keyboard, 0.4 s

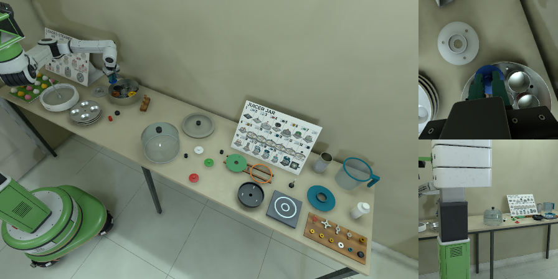R -615 1035 1309, -26 94 23, 65 -1 76, 16. Base. Camera 1977, 3 79 62, 100 -4 0

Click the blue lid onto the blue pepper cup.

> d58 f2 s72 q2 x9
